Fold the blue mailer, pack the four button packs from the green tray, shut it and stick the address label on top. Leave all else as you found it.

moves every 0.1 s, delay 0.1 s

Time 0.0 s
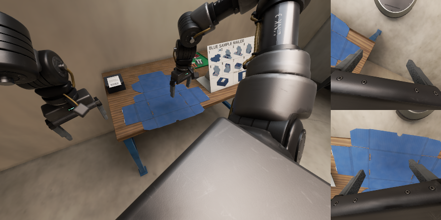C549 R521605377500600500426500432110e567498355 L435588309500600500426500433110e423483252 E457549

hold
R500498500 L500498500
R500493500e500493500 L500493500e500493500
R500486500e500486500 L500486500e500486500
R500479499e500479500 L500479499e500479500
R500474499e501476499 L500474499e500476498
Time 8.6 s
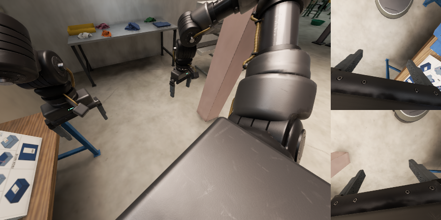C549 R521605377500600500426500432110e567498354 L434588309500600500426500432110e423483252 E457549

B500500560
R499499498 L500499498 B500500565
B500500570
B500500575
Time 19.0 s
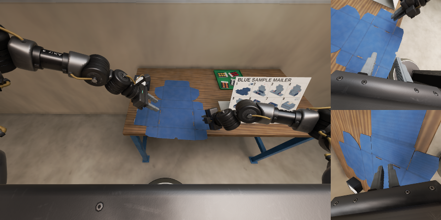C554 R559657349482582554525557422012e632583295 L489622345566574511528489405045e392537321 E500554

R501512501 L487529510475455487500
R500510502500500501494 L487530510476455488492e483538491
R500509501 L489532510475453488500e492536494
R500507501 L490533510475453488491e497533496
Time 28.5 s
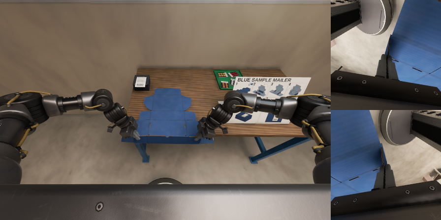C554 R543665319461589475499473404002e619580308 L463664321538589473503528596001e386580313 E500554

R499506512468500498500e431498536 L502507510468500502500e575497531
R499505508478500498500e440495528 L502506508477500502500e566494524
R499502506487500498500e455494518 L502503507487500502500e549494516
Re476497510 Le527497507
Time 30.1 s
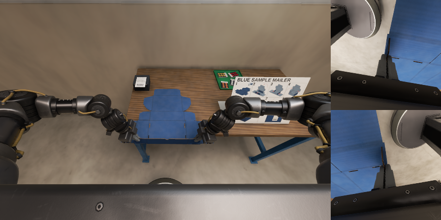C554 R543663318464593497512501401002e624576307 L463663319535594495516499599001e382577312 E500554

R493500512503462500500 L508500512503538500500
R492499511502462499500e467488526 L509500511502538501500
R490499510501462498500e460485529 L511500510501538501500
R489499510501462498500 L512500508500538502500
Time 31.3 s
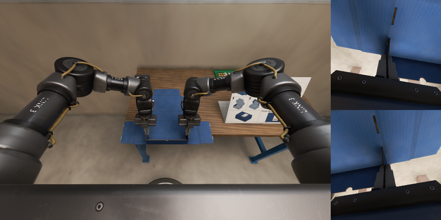C554 R531663325505595468599499513002e574563330 L475663327494595470599501483001e433562331 E500554

R496500499501489500500 L504501499500511501500
R500499500502501500500 L499500499501499500500
R504499500504511501500 L496500499503489499500
R507498499506521502500 L492499499505479497500
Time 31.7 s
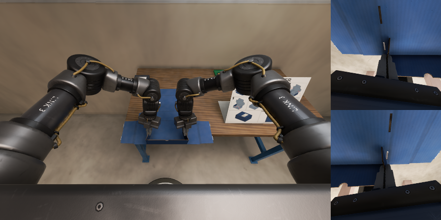C554 R530663325510595470597498526002e571562331 L477663326489595472596502471001e436562332 E500554

R510497498507526504500e543502494 L490498498506473496500
R510497497507528505500e544502492 L489498497506471495500
R510498496507526505500 L490499496506473495500
R508499496505521504500 L492500496504478496500
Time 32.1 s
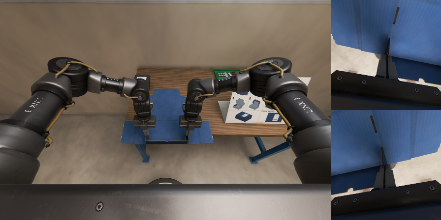C554 R533662324496598478599502489002e590563328 L473662326503598479600499507001e417564329 E500554

R506499497503515503538 L495500497503484497538
L498500498501491498500
hold
R500500500500500500500
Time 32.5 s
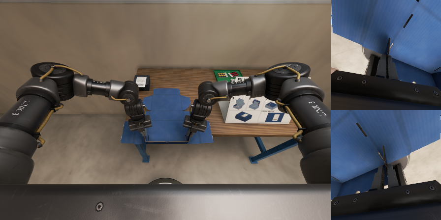C554 R535662324489598484596506472024e596564326 L471662325510598484597495525014e411566328 E500554

hold
hold
hold
hold
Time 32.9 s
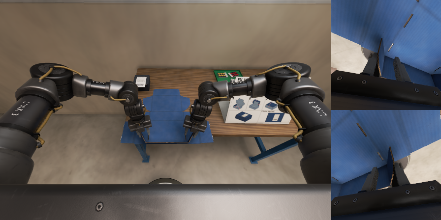C554 R535662323489598484596506471040e596565325 L471662325510598484597494525039e410566328 E500554

R501487502 L498486502
R503474504501500501500 L496474504501500499500e489479500
R508470503506503507500 L492471503506497492500e467481492
R512479497511507515500 L488480498510493485500
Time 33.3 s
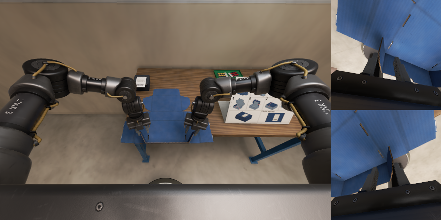C554 R536656324488598485596507471040e597561325 L470656325511598485596493525039e409562327 E500554

R515495493515509522500 L485495493514491478500
R515508490517510525497 L485507490517490475497
R516516488518512526500 L485515488518488473500
R516516488519512526500 L484516489518488473500
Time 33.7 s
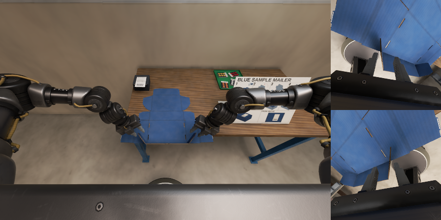C554 R542655321457589510582544465039e629569304 L464655323543590510584456533037e376570309 E500554

R518515489519512526500 L482515489518488473500
R519514489520512527500 L480515489519488473500
R521514490520513527500e526528430 L479514489519487473500
R522514490520513526500 L478514490519487474500
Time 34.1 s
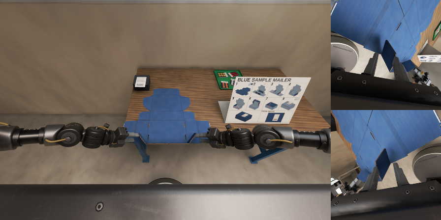C554 R549660317434564539556577468037e646582274 L457661319567564537557423530036e357585278 E500554

R523514490520513526500 L477514491520487474500
R523514489520512526497 L477514490520488474497e506537462
R522514488520512525500 L478513488519488474500
R521512487519511524500 L480511487518489475500
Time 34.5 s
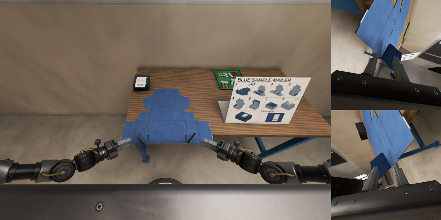C554 R557665314426532560526595482037e646592261 L449665315575532558527405517036e356594264 E500554

R517510487516509520500 L483510488515491479500
R513507489512507515500 L487508490512493485500
R506504494507504509500 L493504495507496492500
L498502498
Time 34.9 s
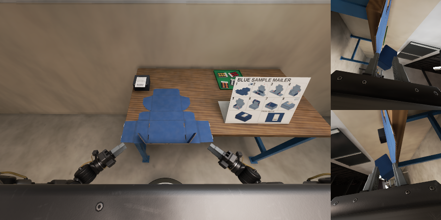C554 R563668310430502571502600499034e638608251 L443668312572502569502400501033e364609254 E500554

hold
L501501500
hold
hold
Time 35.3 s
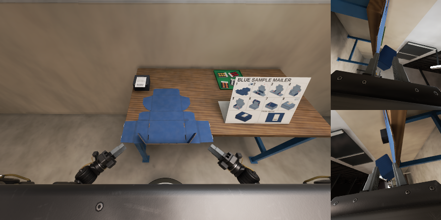C554 R563668309430499572500600500034e636611250 L443668311572500569500400500033e366612252 E500554

R495509506500499500497 L504510505500499500497
R489518514500499500494 L510519511500499500494
R483520521 L516521516
R481516522 L518515519
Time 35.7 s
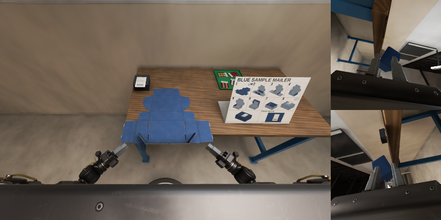C554 R560673314429499571499600501028e630616252 L446674315571500570500400500027e371617253 E500554

R481509521 L518507519
R482503518500499499496 L517503517499499500496
R484500516 L516500516
R485500514 L514500514
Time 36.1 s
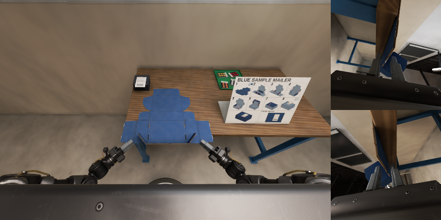C554 R553675320429499570500600501024e626619255 L452676321571500571500400500023e375620256 E500554

R490500510 L509499510
hold
hold
R500500499500500500476 L500500499500500500476
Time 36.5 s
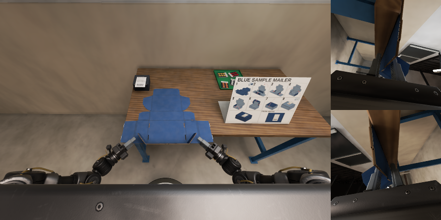C554 R550676324429500570500600501024e624620258 L455676324571500571500400500023e378621259 E500554

hold
R500500500
hold
hold
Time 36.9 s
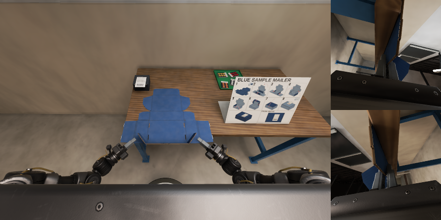C554 R550676324429500570500600501003e624620258 L455676324571500571500400500002e378621259 E500554

hold
hold
hold
R500489501491501500500e516483509 L500489501491500500500
R500478502481501500500 L500478502481500500500
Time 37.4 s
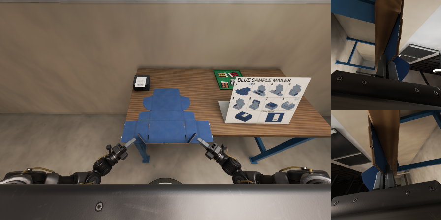C554 R550675324429502571500600497002e626618259 L455675324571502571500400503002e376620259 E500554

R500466504470500501500 L500467505470501500500e456449521
R500462506465500501500 L500462507465502500500e457441524
R499460509462499501500 L500460511462502500500e463437527
R499461512461498501500 L501462514460503500500
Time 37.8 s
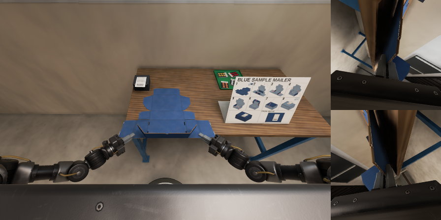C554 R550662326431527567499592461002e638603264 L455663327570527566500408538002e364605265 E500554

R499465516461498501500 L502466518460503499500
R499468520460498501500 L502469521460503499500
R499473524460498501500 L501474524460503500500
R499478527460498501500 L501478527460502500500
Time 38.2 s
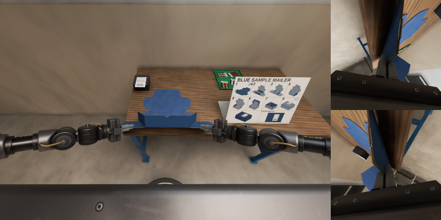C554 R550648334430559541498556417003e646577277 L455648336571559539501444583002e356579281 E500554

R499484529460499501500e479472551 L501484529460502500500
R500489530460500501500 L501489530459501500500
R500495530459500500500 L501496529458500501500
R500500528459500500500 L500501527458500501500e550488555
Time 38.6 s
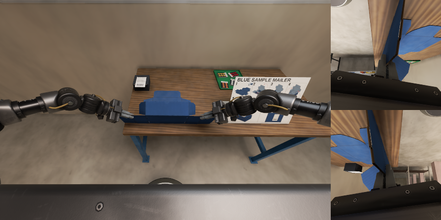C554 R550642346428570507499508400003e637569296 L455642348571570504502491600002e367571300 E500554

R500507524461500499500 L500508522460500502500e558491554
R500512522464500499500e437496554 L500513520463500502500e567493553
R500516518467500499500e430499550 L500517516466500503500
R500519512469500498500 L500522510468501503500
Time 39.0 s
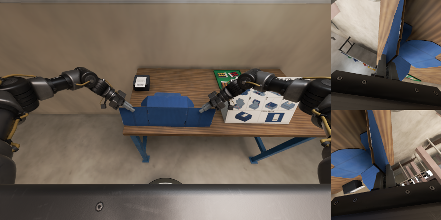C554 R550644354427565478499467406003e622567311 L455644356572565476502533594002e383568315 E500554

R500519509474500498500 L500520508473500503500
R500516507480499498500 L500517505480500502500
R499512505487499498500 L500512503487501502500
L500507501494501502500
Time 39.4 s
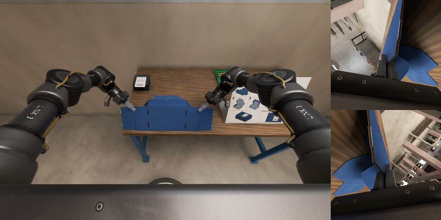C554 R550649357427554458499438422003e593571324 L455649359571554456502562579002e414572327 E500554

R499503498500499499500 L500503499499501502500
R500498496506499499500 L501499496506501501500
R499495494512499499500 L501496494511501501500
R499492492517499499500 L501493491516501500500
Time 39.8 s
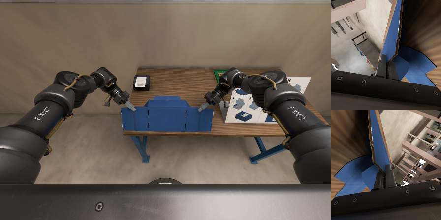C554 R550649357428556460498440420003e593571325 L455649359571556457501560580002e415572327 E500554

R499490491520498500500 L501491490519501500500
R499490492522499500500 L501491491522501500500
R499490491527500500500 L502491489527501499500e427518457
R499490488532501501500 L501491488533500498500e428521449
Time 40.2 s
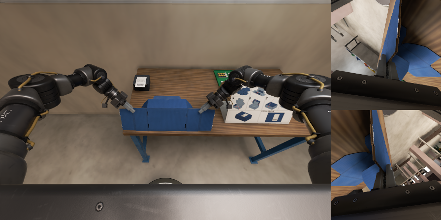C554 R551645353430565472499459409003e610569319 L455645354569565469502542591003e396570322 E500554

R499493483537501502500 L501494485537499498500e432521441
R499497480539501502500e556514440 L501498482540498497500
R499503477540501502500e547517440 L501504479540499497500
R499509477540501502500e539518441 L501510479541499497500
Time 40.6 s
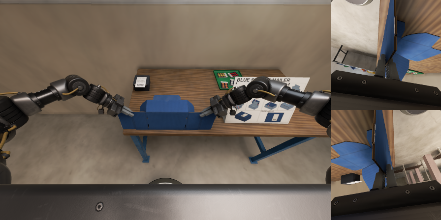C554 R550642344430571506499508400006e637573296 L455642346570571503503493600006e367578299 E500554

R498516478540501502500 L501517479541499498500
R498522478539501502500 L502522477539499498500
R498527478538500501500 L502528478538499498500
R498531481537500501500 L502532481537500498500
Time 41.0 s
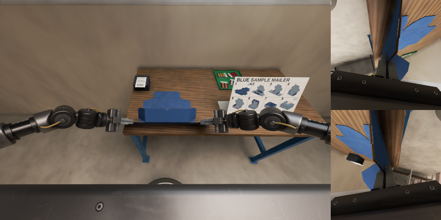C554 R550647334430559540499556417003e647581276 L455647335571559538502444583002e356586277 E500554

R497534483537500501500 L501535484536500499500
R498536483536501501500 L501536484535499499500
R498538483536501500500e477552476 L502539485536499499500
R498540485536501500500e469555481 L502541486536499500500
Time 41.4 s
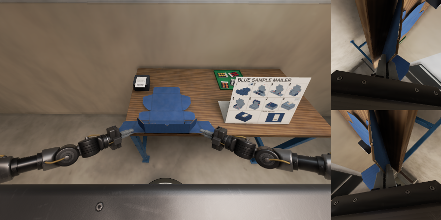C554 R550660326429532563499588453002e643597261 L454660327573532561500412547002e359601259 E500554

R498539489534501499500 L502540491534499501500
R498537493531501499500 L501536495530498501500e539546487
R498529496524501499500 L501528497523498500500
R498521497516501499530 L501520498516498500530
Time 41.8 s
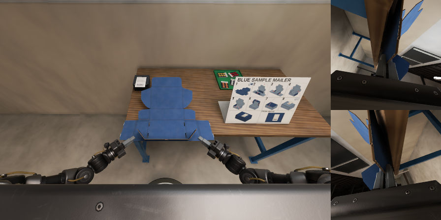C554 R550673323429505570500600492002e629616255 L454673324573505568500400508002e372618253 E500554

R499511497509502499500 L502511499509498500500
L502505499
hold
R500501500 L499501500
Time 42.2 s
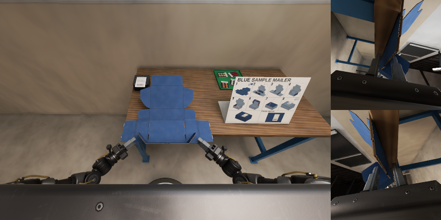C554 R550675322430500572500600500032e625620254 L455676324572500570500400500032e377622252 E500554

hold
hold
hold
R510499489 L489499489
R521498478 L478497479
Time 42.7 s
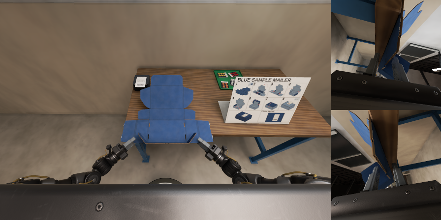C554 R550675322430500572500600500032e625620254 L455676324572500570500400500032e377622252 E500554

R530493469496500500500 L469493470496500501500
R530486470491500500507 L469486471491500501507
R522476482481501499500 L478477482481499502500
R511470497472501498513 L490469497472499503513
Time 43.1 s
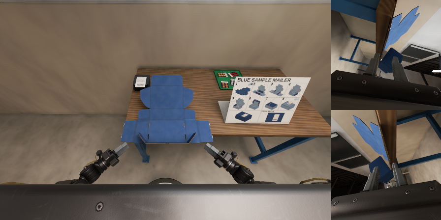C554 R561671311431510572501599487035e638609248 L443671313571510570502401513038e363610246 E500554

R502467510467501497500 L499467510467499503500
R500470517465501497505 L500470517465499504506
R500475526465501497500 L500475526465499504500
R500480534465501497506 L500480534465499504505
